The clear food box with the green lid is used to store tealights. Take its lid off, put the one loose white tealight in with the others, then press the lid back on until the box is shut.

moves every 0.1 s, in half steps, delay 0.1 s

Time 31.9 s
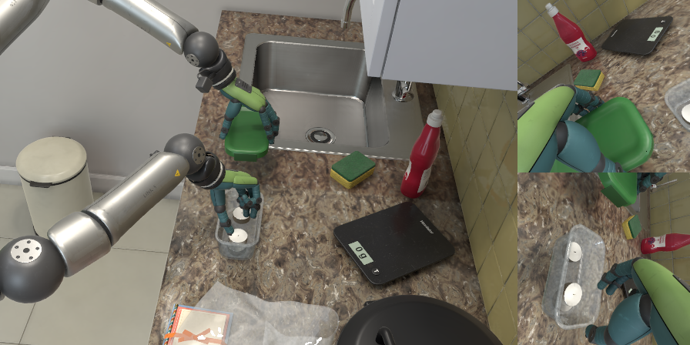C543 R504731460525592470559510580056t515512625i524583626m506583626r490540566l478539559e430681386 L507724518501599489400502506093t515508624i521399626m504400626r487400623l472394601e407648554

R496476455529520513500t500483498i500515499m500517499e505498430
R496480455529520515500t501488498i500511499m500512500e502490432
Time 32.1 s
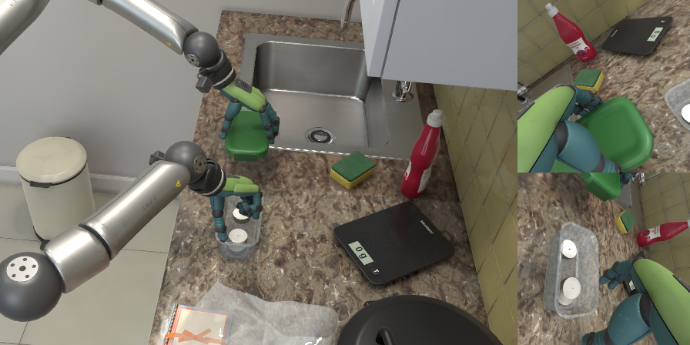C543 R503728455519596478564505577079t515500625i524594626m506594626r490540566l478539559e431681377 L507724518501599489400502506093t515508624i521399626m504400626r487400623l472394601e407648554

R496484461529518515500i500507498e498496438
R497492466529518515500m500502500e495510447
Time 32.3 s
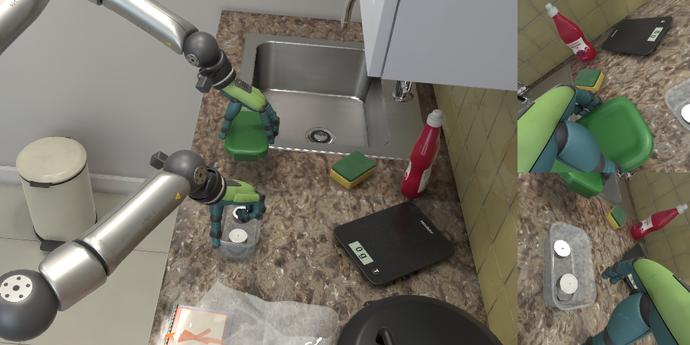C543 R502726451512598488570500572096t515491624i524603625m506604625r490540566l478539559e431680370 L507724518501599489400502506093t515508624i521399626m504400626r487400623l472394601e407648554

R499498472529518515500t500499500
R500504478529518515500 L500500498
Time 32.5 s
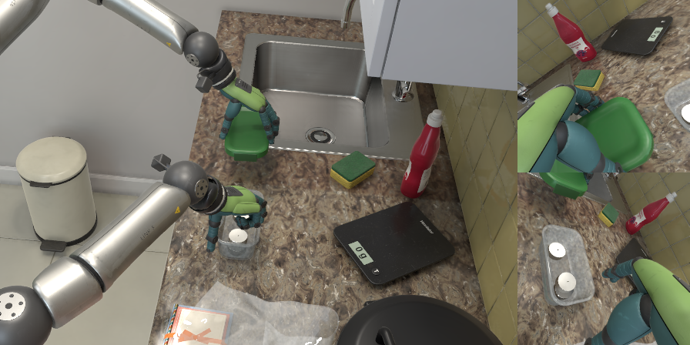C543 R502725448507600498574496567096t515488623i524603625m506606626r490540566l478539559e431681364 L507724518501599489400502506093t515508624i521399626m504400626r487400623l472394601e407648554

R500506480529518515500 L501502490
R500508480529520515500 L500504478502500500500
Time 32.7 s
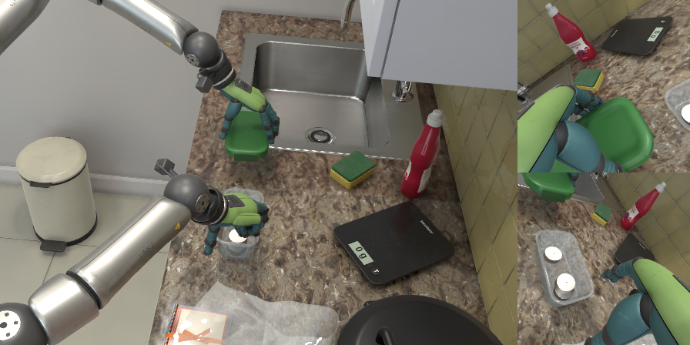C543 R501725445501600509579494561096t515487623i524602626m506606625r490540566l478539559e430684359 L507724518501599489400502506093t515508624i521399626m504400626r487400623l472394601e407648554

R500508480529520515500 L498504458504502502500
R500508480529518513500 L498506440e529480473
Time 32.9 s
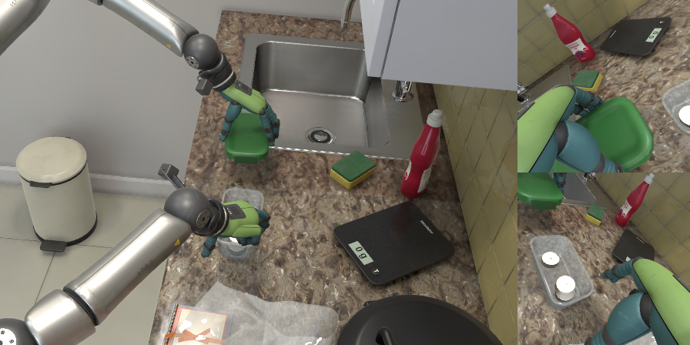C543 R501726444497598520584492554096t515488623i524602626m506606625r490540566l478539559e429687355 L507725516501599490400502506093t515508624i521399626m504400626r487400623l472394601e408647553

R500508480529518513500 L499510424504502504500e538476463
R500508482529518515500 L498512413504502504500
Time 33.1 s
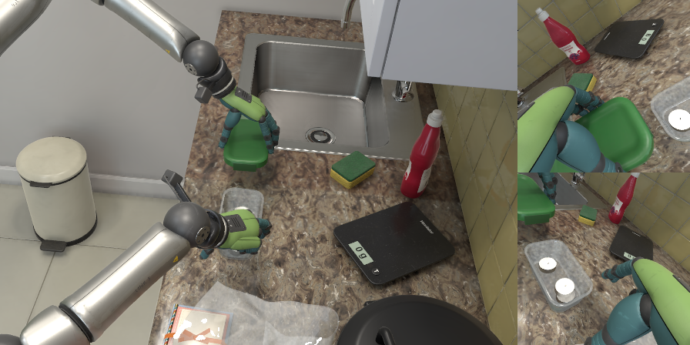C543 R501727442494595531588491546096t515488623i524602626m506606625r490540566l478539559e427691351 L507726509500600491400501507093t515508624i521399626m504400626r487400623l472394601e411645550

R498508482529518515500 L496512411504502502500
R498508480529518513500 L494512411506502505500
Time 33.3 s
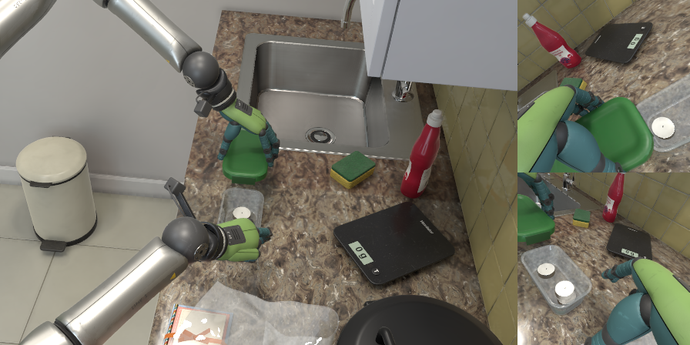C543 R501727440491590542592491539096t515488623i524602626m506606625r490540566l478539559e426695348 L506727500498600492400499508093t515508624i521399626m504400626r487400623l472394601e416641545

R500508480529520513500 L497510409
R498510482529520515500 L497512407504502504500
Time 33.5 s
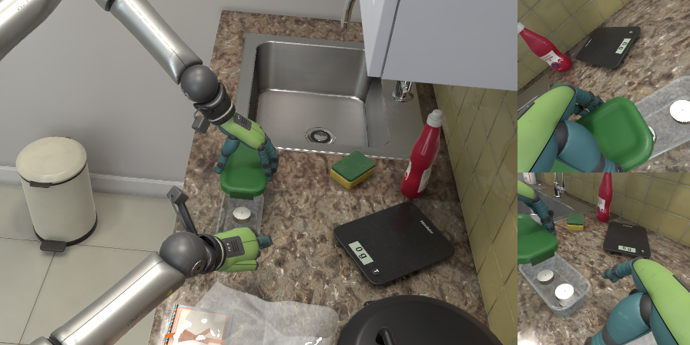C543 R501728438490585552595492531096t515488623i524602626m506606625r490540566l478539559e423698345 L506728490497600494400497508093t515508624i521399626m504400626r487400623l472394601e421638538

R498508484529518515500 L498512413504502504500e542492440
R498508484527516513500 L498512419504502502500e537506451
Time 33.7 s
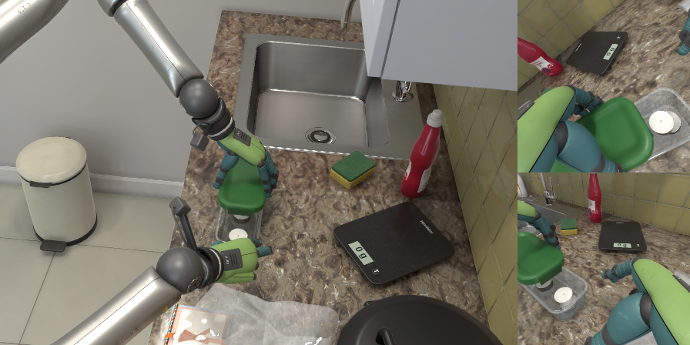C543 R501728436490578562597494523096t515488623i524602626m506606625r490540566l478539559e421702342 L505730480495600496401496509093t515508624i521399626m504400626r487400623l472394601e426636531

R499508486521514510500 L498508434504502502500e529516469
R499506490515510507500 L499506450e520512476
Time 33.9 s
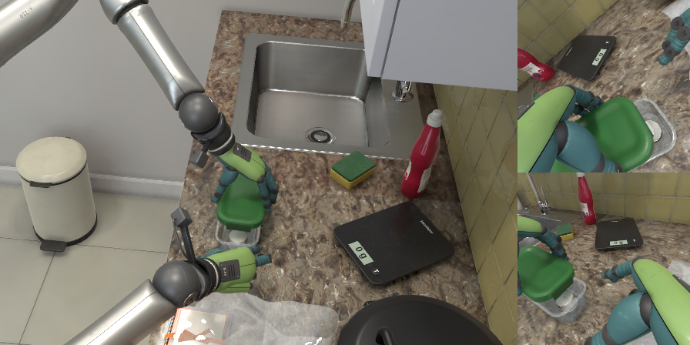C543 R501729435490570570599497516096t515488623i524602626m506606625r490540566l478539559e419706340 L505731471494600497401494510093t515508624i521399626m504400626r487400623l472394601e431636525

R499502494510506505500 L499504472t499465502i500519503e512504483
R498502498 L499500488500500500500e505500492
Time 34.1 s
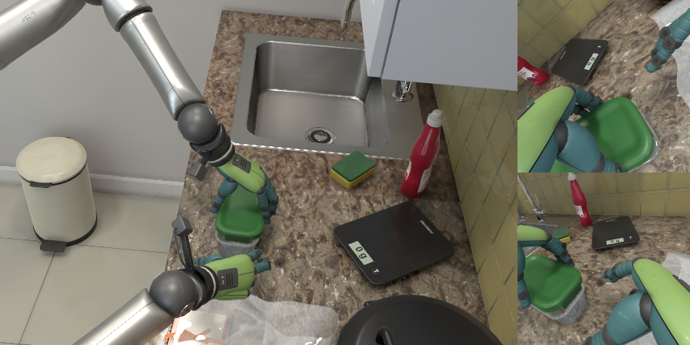C543 R501729434491566575599499512096t515488623i524602626m506606625r490540566l478539559e417708338 L505732465493600499401493510093t515508624i521399626m504400626r487400623l472394601e433638522

hold
hold
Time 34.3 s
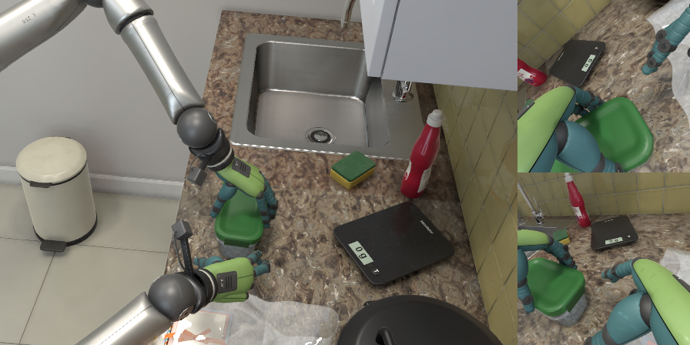C543 R500730433492564576599500511096t515488623i524602626m506606625r490540566l478539559e417709338 L505732464493600499401493510093t515508624i521399626m504400626r487400623l472394601e434638521

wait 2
L500502500
L502506500502500500500
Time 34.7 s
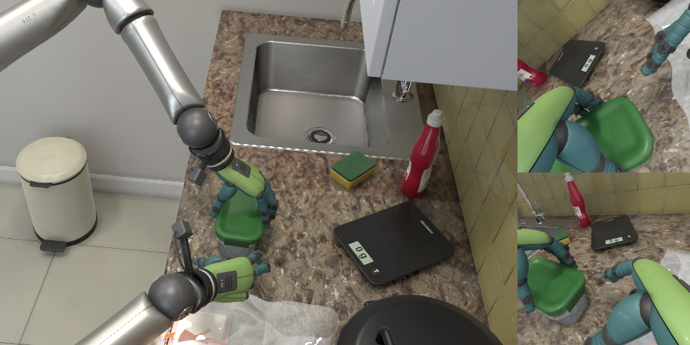C543 R500730434491564576599500511096t515488623i524602626m506606625r490540566l478539559e417709338 L505732464493600499401493510093t515508624i521399626m504400626r487400623l472394601e434638521

L502510502
L502514502
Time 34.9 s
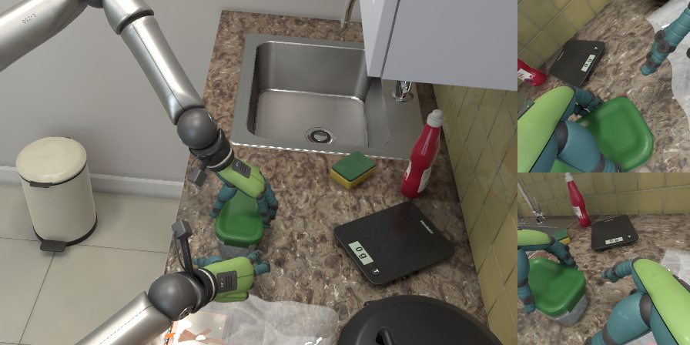C543 R500730434491564576599500511096t515488623i524602626m506606625r490540566l478539559e417709338 L505732464493600499401493510093t515508624i521399626m504400626r487400623l472394601e434638521

L502516502500500502500
L500516502
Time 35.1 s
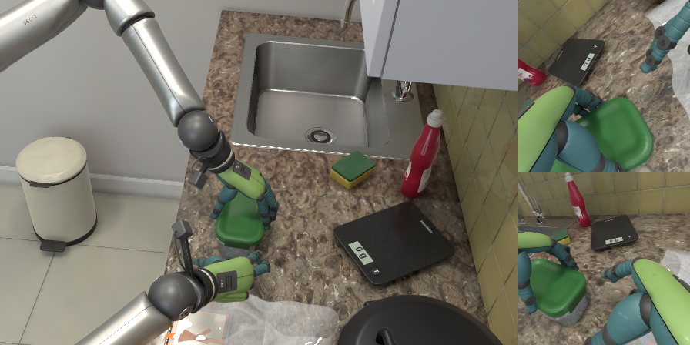C543 R500730434491564576599500511096t515488623i524602626m506606625r490540566l478539559e417709338 L505734464493600499401493510093t515508624i521399626m504400626r487400623l472394601e434639521

L497512508498500504500
L495508512496500504500
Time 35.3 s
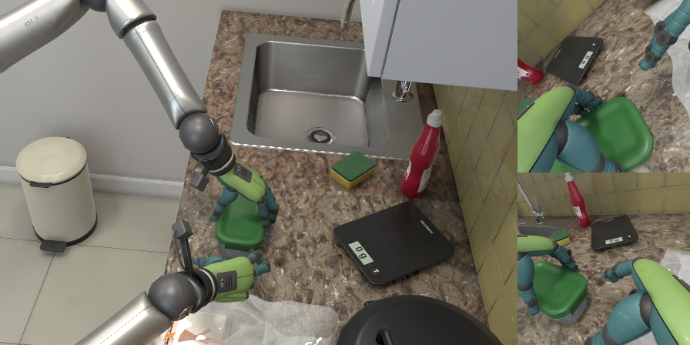C543 R500730434491564576599500511096t515488623i524602626m506606625r490540566l478539559e417709338 L505736464492600499401492510093t515508624i521399626m504400626r487400623l472394601e435640520

L493508511490498501500
L493510507488498499500
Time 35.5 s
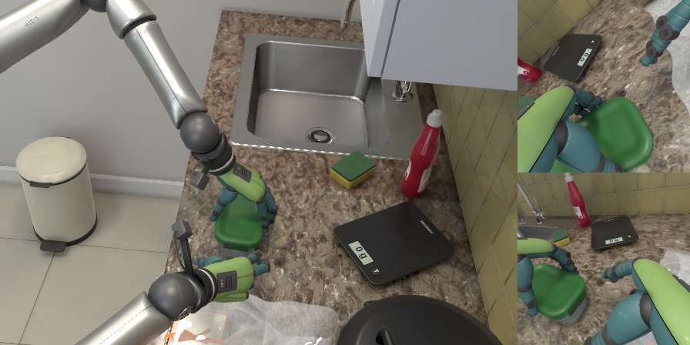C543 R500730434491564576599500511096t515488623i524602626m506606625r490540566l478539559e417709338 L505736465491600498401491510093t515508624i521399626m504400626r487400623l472394601e435640522

L495510508491500493500
L496510504491500487500
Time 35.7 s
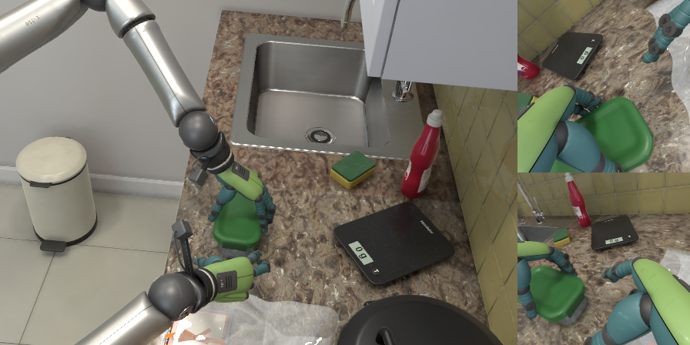C543 R500730434491564576599500511096t515488623i524602626m506606625r490540566l478539559e417709338 L504737466491599493401492510093t515508624i521399626m504400626r487400623l472394601e434642524

L496508502
L498504500498500496500
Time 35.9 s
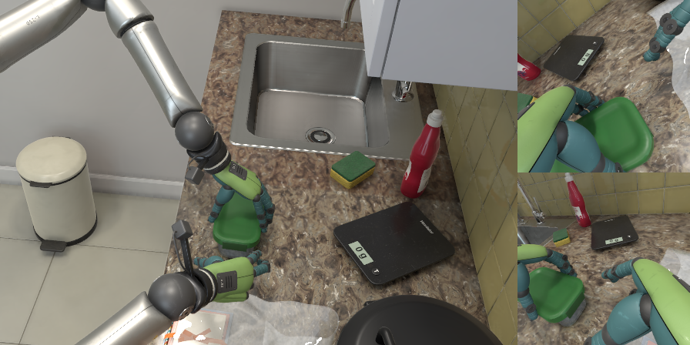C543 R500730434491564576599500511096t515488623i524602626m506606625r490540566l478539559e417709338 L504739466496599490401497510093t515508624i521399626m504400626r487400623l472394601e433643527

hold
hold
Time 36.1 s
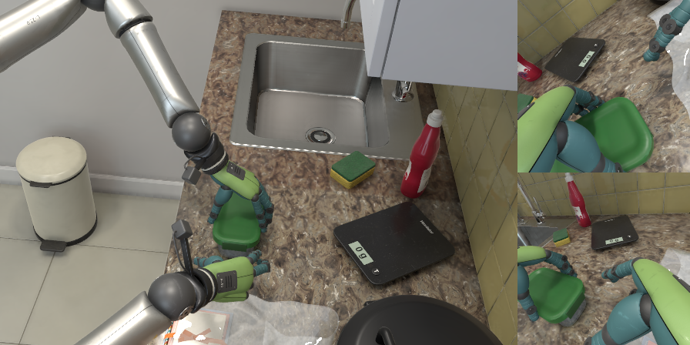C543 R500730434491564576599500511096t515488623i524602626m506606625r490540566l478539559e417709338 L504739466498599489401499510093t515508624i521399626m504400626r487400623l472394601e432644528

hold
L500504500
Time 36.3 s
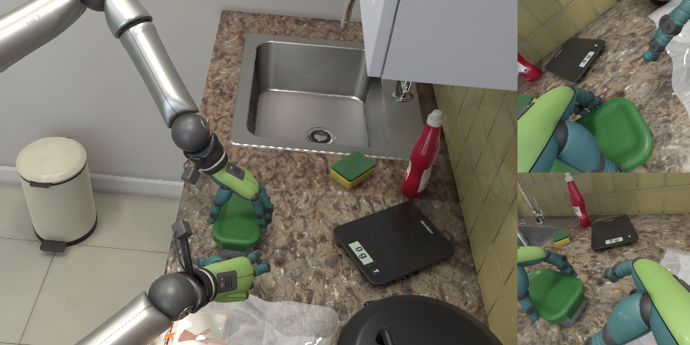C543 R500730434491564576599500511096t515488623i524602626m506606625r490540566l478539559e417709338 L504739466498599489401499510093t515508624i521399626m504400626r488400623l472394601e432644528

L500506500
L502512498t501465503m499511501
L502516498
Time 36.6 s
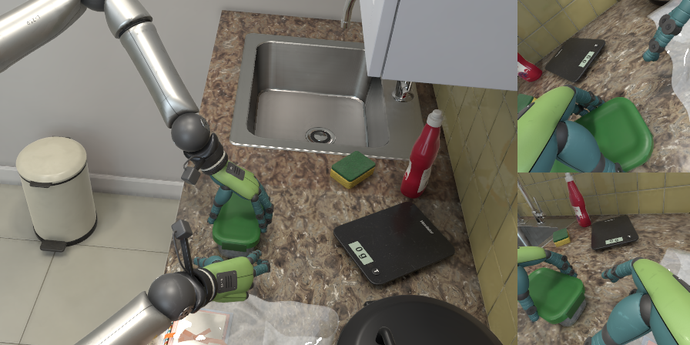C543 R500730434491564576599500511096t515488623i524602626m506606625r490540566l478539559e417709338 L504739466498599489401499510093t515508624i521399626m504400626r488400623l472394601e432644528

L500522500
L500530500m500509500
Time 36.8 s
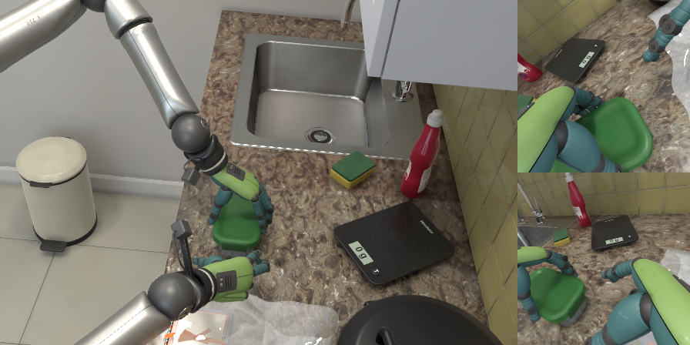C543 R500730434491564576599500511096t515488623i524602626m506606625r490540566l478539559e417709338 L504739466498599489401499510094t515509624i521400626m503401626r487400623l472394601e433644528

L500532500t502456502i499520503m501508500r500502500
L498530502
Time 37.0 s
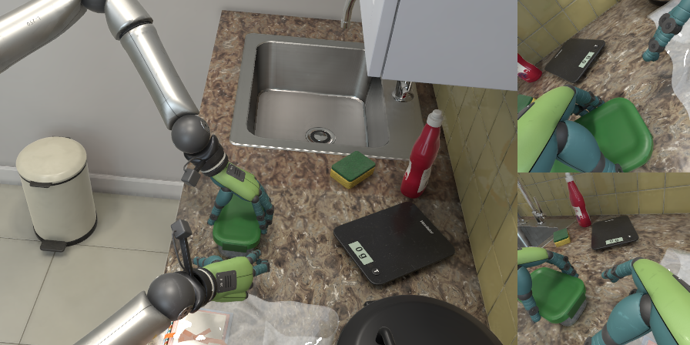C543 R500729434492564576599500511096t515488623i524602626m506606625r490540566l478539559e417709338 L504740466499599488401500510094t515510624i521400626m503401626r487401623l472394601e433645527

L498530502
hold
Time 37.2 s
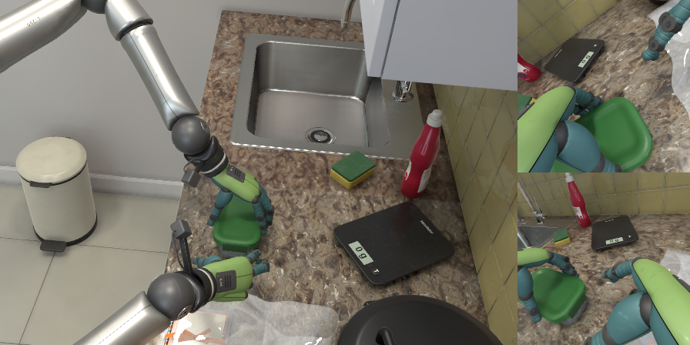C543 R500729434492564576599500511096t515488623i524602626m506606625r490540566l478539559e417709338 L504740466499599488401500510094t515509624i521399626m504400626r487400622l472394601e433645527

hold
L500522502
L500516502
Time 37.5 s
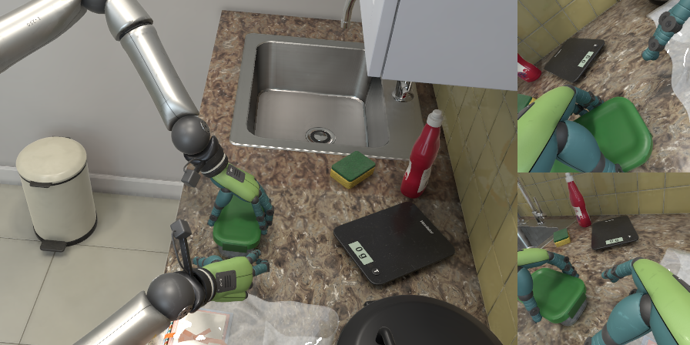C543 R500729434492564576599500511096t515488623i524602626m506606625r490540566l478539559e417709338 L504740466498599488401500510094t515509624i521399626m504400626r487400622l472394601e433645527

L500506502
L500496500
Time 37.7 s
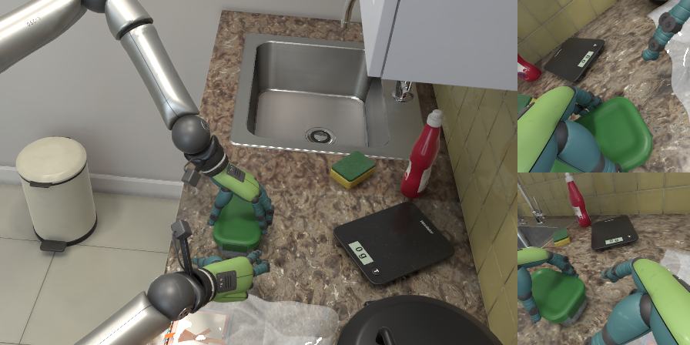C543 R500730433492564576599500511096t515488623i524602626m506606625r490540566l478539559e417709338 L504740466498599488401499510094t515508624i521399626m504400626r487399622l472394601e433644527

L500492500
L500488500
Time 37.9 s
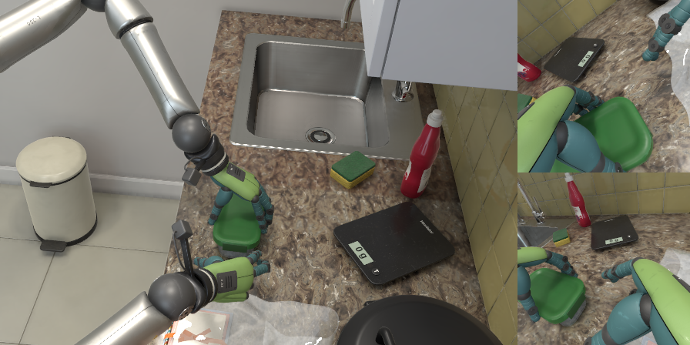C543 R500730434491564576599500511096t515488623i524602626m506606625r490540566l478539559e417709338 L504739466497599489401498510093t515507624i521398626m504399626r487399622l472394601e433644527

L502490500t501459502i499523504m500511500r500505501
hold
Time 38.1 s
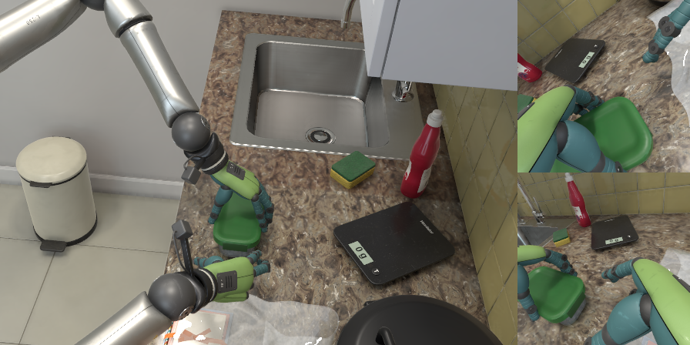C543 R500730434491564576599500511096t515488623i524602626m506606625r490540566l478539559e417709338 L504738466498599489401499510093t515507625i521398625m504399626r487399622l472394601e432643527

hold
L500498500
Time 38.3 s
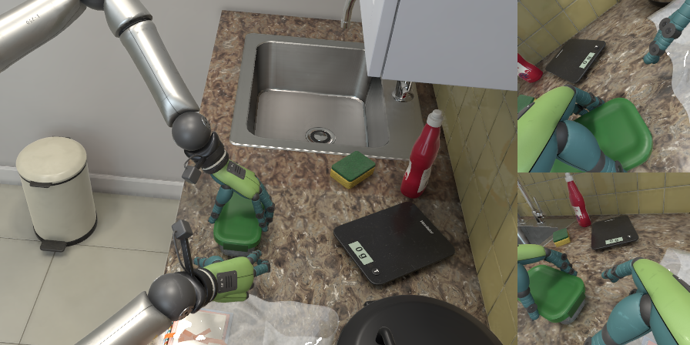C543 R500730434491564576599500511096t515488623i524602626m506606625r490540566l478539559e417709338 L504738466498599489401499510093t515507625i521398625m503399626r487399622l472394601e432643527

hold
hold
L500502500
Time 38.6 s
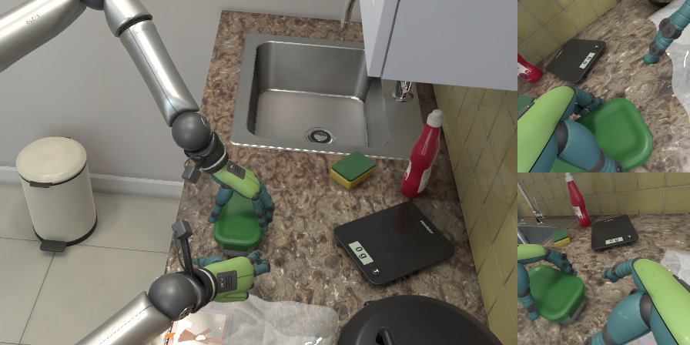C543 R500730434491564576599500511096t515488623i524602626m506606625r490540566l478539559e417709338 L504738466498599489401499510093t515507624i521398625m503399626r487399622l472394601e432643527

L500506500t500459502m501510500r501504500
L500510500
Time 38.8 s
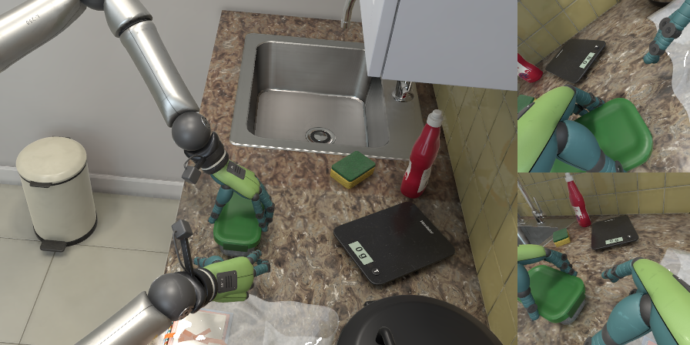C543 R500730434491564576599500511096t515488623i524602626m506606625r490540566l478539559e417709338 L504738466498599489401499510094t515508624i521398625m503399626r487399622l472394601e432643527

L500510500t500469503i500517503m501508500r501503500
Lt501490502i500506501m500503500r500501501
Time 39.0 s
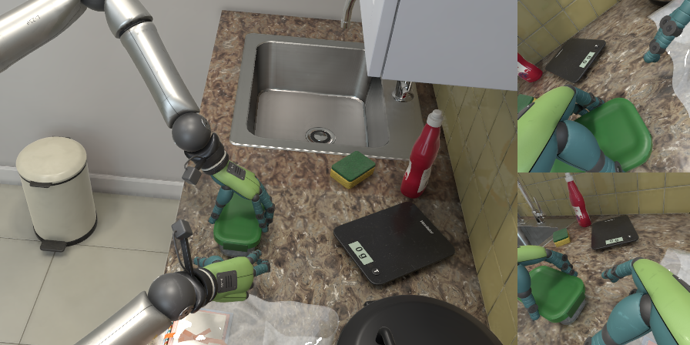C543 R500730434491564576599500511096t515488623i524602626m506606625r490540566l478539559e417709338 L504739466498599489400499510094t514508624i521398625m503399626r487399622l472394601e433643527

L498508498t502500500i500499500m500499500r500500501
Lt502500500m500498500r500499500l500498499
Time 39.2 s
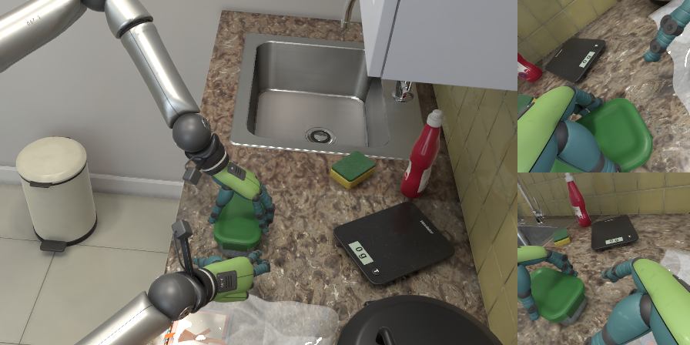C543 R500730434491564576599500511096t515488623i524602626m506606625r490540566l478539559e417709338 L504739466498599488400499510096t514509624i521398625m503399626r487399622l472394601e433643527

Lt502500500i500498499m500497500r500498500l500497498
Lt501501500i500498499m500497500r500497500l500497498
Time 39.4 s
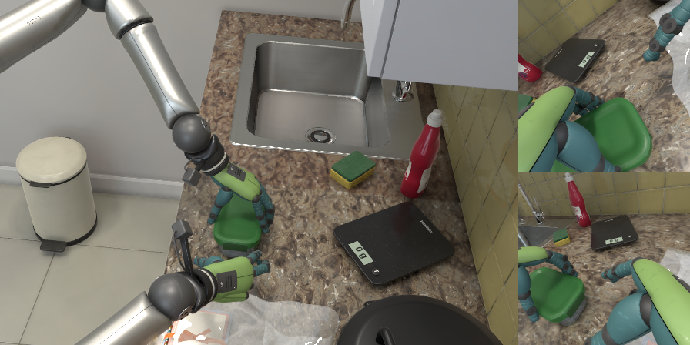C543 R500730434491564576599500511096t515488623i524602626m506606625r490540566l478539559e417709338 L504739466498599489401499510096t514510623i521396625m503398626r487398622l472393600e433644527

Lt501505498i500491496m500494498r500494498l500495496
L498502500t501512494i501487493m500490495r500490495l500492494
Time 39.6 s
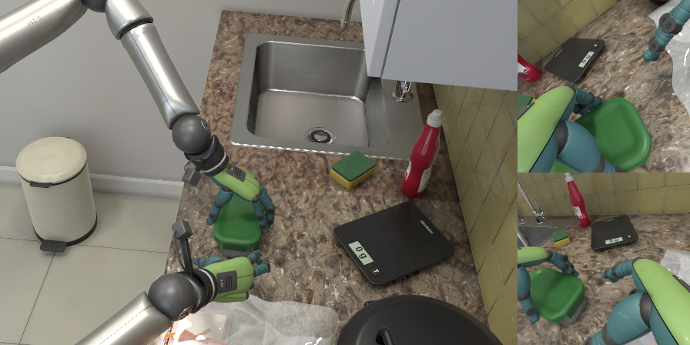C543 R500730434491564576599500511096t515488623i524602626m506606625r490540566l478539559e417709338 L504739466498599489401499510096t515512623i520396625m503396626r487396622l472391599e433644527

Li501486491r500491495l500494495
Lt500505497i501492495r500494497l500498499
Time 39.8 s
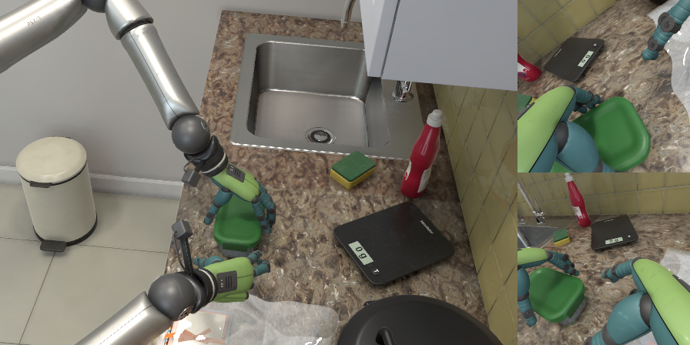C543 R500730434491564576599500511096t515488623i524602626m506606625r490540566l478539559e417709338 L504740466498599489401499510096t516519620i521389622m503389623r487389619l472385595e433644527

Lt500501500i500500499m501498499l500502502
Lt499498500l500504503
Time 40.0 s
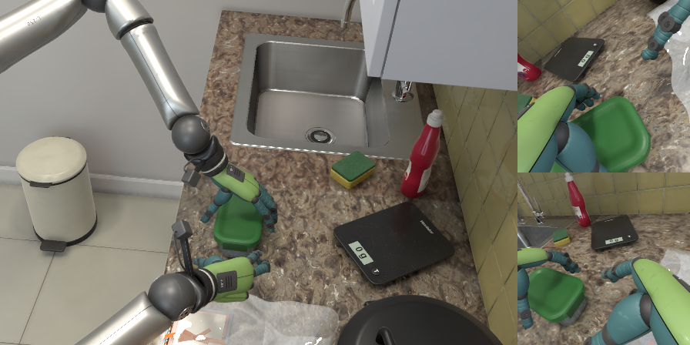C543 R500730434491564576599500511096t515488623i524602626m506606625r490540566l478539559e417709338 L504740466498599489401499510096t516522618i521384618m503387621r487386617l472384594e433644527

Lt500499500
hold
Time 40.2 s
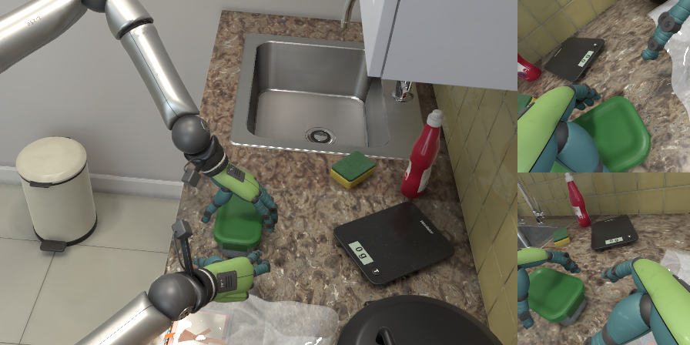C543 R500730434491564576599500511096t515488623i524602626m506606625r490540566l478539559e417709338 L504740466498599489401499510096t515520619i521385619m504386621r487386617l472388596e433644527

hold
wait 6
L500494500
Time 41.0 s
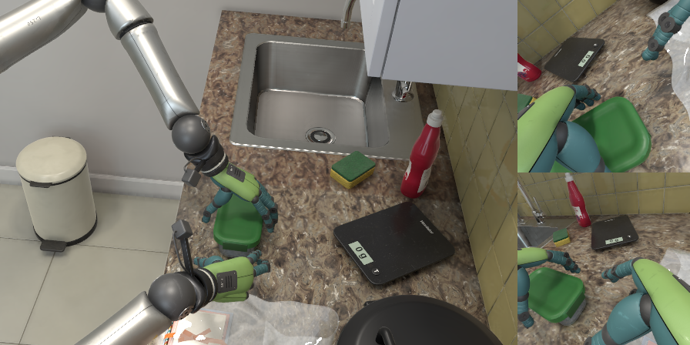C543 R500730434491564576599500511096t515488623i524602626m506606625r490540566l478539559e417709338 L504740466498599489401499510096t515520619i521386620m504386621r487386617l472388597e433644527

L500486500
R494496497 L498474502
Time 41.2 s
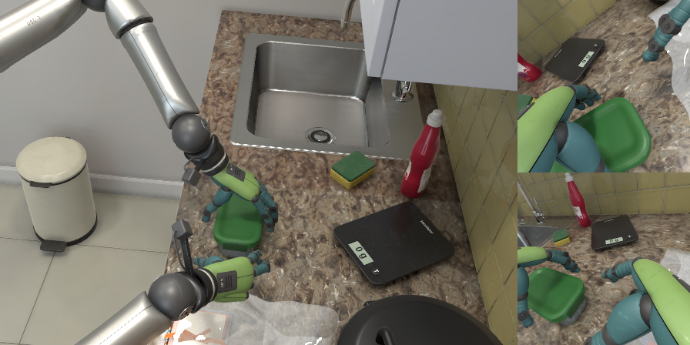C543 R500730434491564576599500511096t515488623i524602626m506606625r490540566l478539559e417709338 L504739466498599489401499510096t515520619i521386620m504386621r487386617l472388597e433643527

R488490495 L493464507
R473478489 L482454524
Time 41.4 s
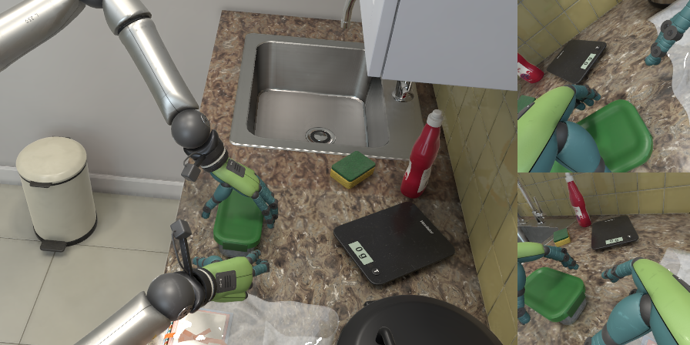C543 R500729433491564576599500511096t515488623i524602626m506606625r490540566l478539559e417709337 L503735466498599489401499510096t515520619i521386620m504386621r487386617l472388597e432642527

R459468484 L470450543
R448460481 L458448562e433486568
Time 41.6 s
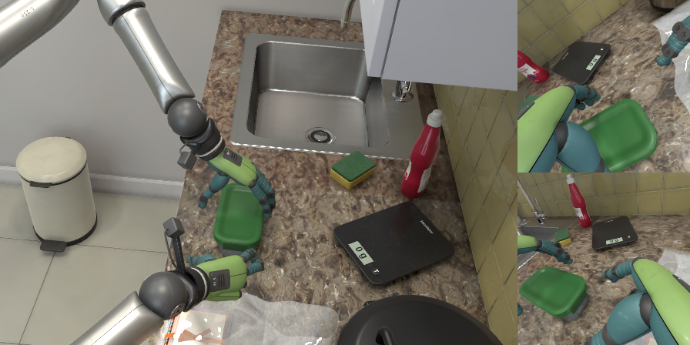C543 R496726432492565576599500511096t515488623i524602626m506606625r490540566l478539559e415708335 L501730470498599489401499510096t515520619i521386620m504386621r487386617l472388597e428639530

R446456481502500500500 L449446571e420496579
R457464484 L447450569
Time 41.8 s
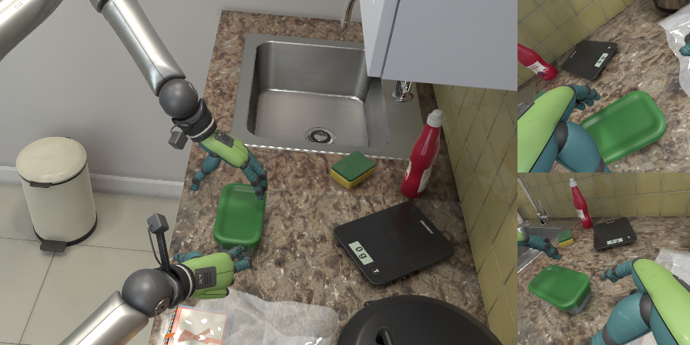C543 R490722430492565576599500511096t515488623i524602626m506606625r490540566l478539559e413707330 L496724477498599489400499510096t515520619i521386620m504386621r487386617l472388597e421637537

R471478489 L454456562
R486490495 L465468547
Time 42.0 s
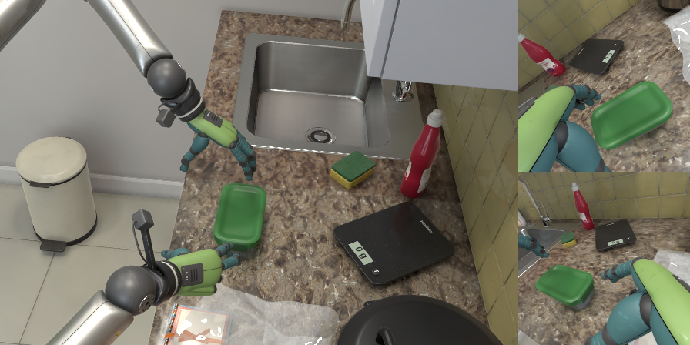C543 R486718428492564576599500510096t515488623i524602626m506606625r490540566l478539559e411706326 L490719484498599488400499510096t515520619i521386620m504386621r487386617l472388597e412637546

R496496500 L477480532
R500500500 L489490515
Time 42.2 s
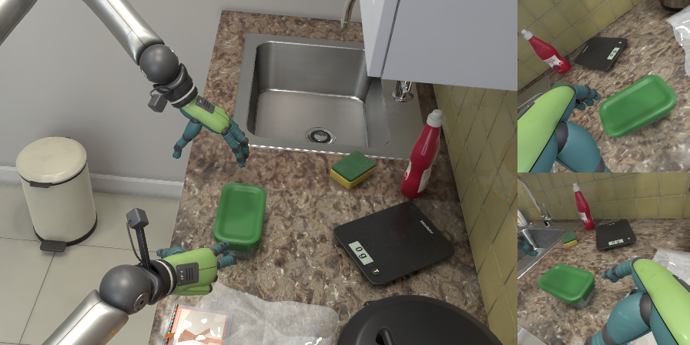C543 R485717428492564576599500511096t515488623i524602626m506606625r490540566l478539559e410706325 L487715489498599488401499510096t515520619i521386620m504386621r487386617l472388597e405639552

hold
hold
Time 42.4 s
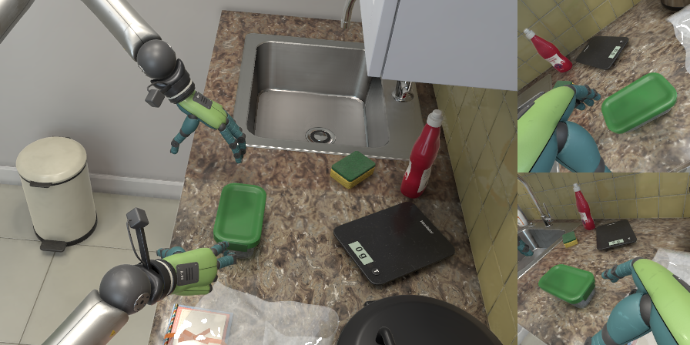C543 R485717428492564576599500511096t515488623i524602626m506606625r490540566l478539559e410706325 L486715490498599489401499510096t515520619i521386620m504386621r487386617l472388597e402640554

hold
hold
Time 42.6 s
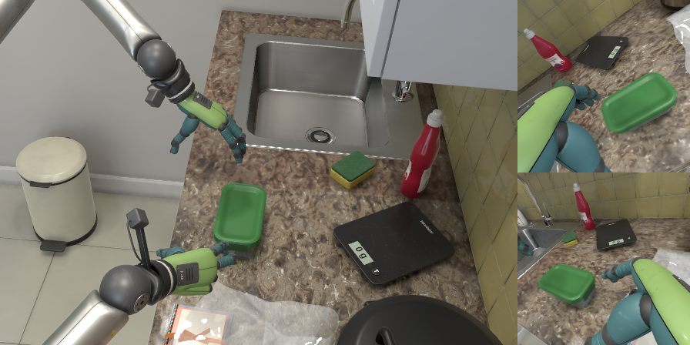C543 R485717428492564576599500511096t515488623i524602626m506606625r490540566l478539559e410706325 L486715490498599489401499510096t515520619i521386620m504386621r487386617l472388597e402640553

hold
hold
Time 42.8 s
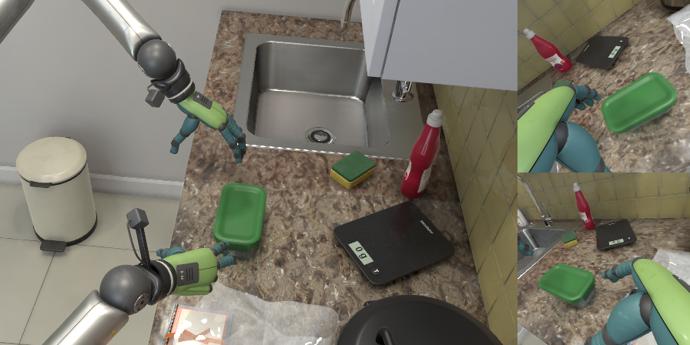C543 R485717428492564576599500511096t515488623i524602626m506606625r490540566l478539559e410706325 L486715490498599489401499510096t515520619i521386620m504386621r487386617l472388597e402640553

hold
hold
